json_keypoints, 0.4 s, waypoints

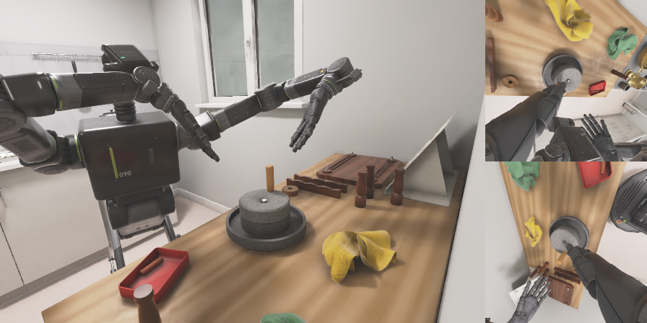R 343 216 328, 30 95 -5, 9 -7 -99, 29, tips 55 104 75, 27 144 97, 4 153 102, -18 145 97, -40 122 85. L 402 405 328, -29 -96 -4, -11 -1 99, 30, tips 56 -104 74, 27 -143 97, 4 -153 102, -17 -141 102, -40 -123 85. Base. Camera 973 -73 416, -84 46 -29, 50 86 -7
{"right": {"points": [307.5, 101.8, 333.8, 340.8, 218.1, 352.9, 345.0, 214.5, 303.8], "thumb": [55.2, 103.9, 74.6], "index": [26.5, 143.8, 96.9], "middle": [4.4, 152.7, 102.0], "ring": [-17.8, 144.8, 97.2], "little": [-39.8, 122.3, 84.9]}, "left": {"points": [436.6, 519.3, 333.3, 399.2, 404.4, 353.2, 404.5, 404.8, 303.7], "thumb": [55.6, -103.6, 74.4], "index": [26.5, -143.3, 97.2], "middle": [4.4, -153.5, 102.1], "ring": [-17.4, -141.1, 102.3], "little": [-40.3, -122.9, 84.8]}, "base": [0.0, 0.0, 0.000]}

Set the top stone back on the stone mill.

{"right": {"points": [304.0, 101.9, 339.5, 337.2, 218.2, 358.9, 341.5, 214.7, 309.9], "thumb": [55.7, 103.3, 74.9], "index": [27.1, 143.1, 97.4], "middle": [4.3, 152.9, 101.7], "ring": [-17.9, 144.9, 97.2], "little": [-39.7, 123.1, 84.5]}, "left": {"points": [433.6, 522.3, 340.5, 395.9, 407.4, 360.4, 401.2, 407.9, 310.9], "thumb": [55.7, -103.6, 74.5], "index": [26.4, -142.8, 97.0], "middle": [4.7, -152.7, 102.1], "ring": [-17.8, -144.2, 98.2], "little": [-40.2, -122.2, 85.0]}, "base": [0.1, 0.0, 0.000]}
